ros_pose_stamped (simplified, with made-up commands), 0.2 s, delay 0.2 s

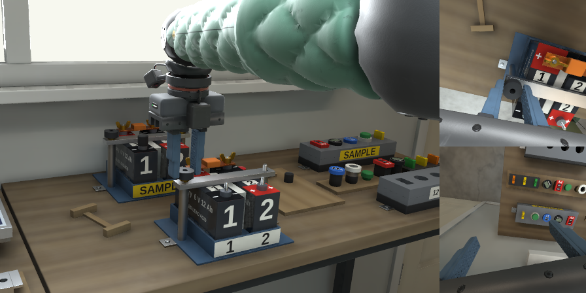R 661 -300 344, 0 0 -100, 0 100 0, 110. L 763 469 130, 0 -1 -100, -32 -95 1, 29. Base. Camera 250 1044 400, 59 -76 -29, -78 -63 6
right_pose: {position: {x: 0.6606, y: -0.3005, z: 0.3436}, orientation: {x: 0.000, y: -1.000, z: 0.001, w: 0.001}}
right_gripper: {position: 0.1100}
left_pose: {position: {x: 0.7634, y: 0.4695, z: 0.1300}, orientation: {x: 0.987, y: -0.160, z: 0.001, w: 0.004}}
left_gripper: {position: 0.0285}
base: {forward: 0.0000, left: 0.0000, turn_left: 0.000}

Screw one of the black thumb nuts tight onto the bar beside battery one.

right_pose: {position: {x: 0.6608, y: -0.3001, z: 0.3436}, orientation: {x: 0.000, y: -1.000, z: 0.000, w: 0.001}}
left_pose: {position: {x: 0.7635, y: 0.4701, z: 0.1293}, orientation: {x: 0.986, y: -0.167, z: 0.000, w: 0.003}}
left_gripper: {position: 0.0435}
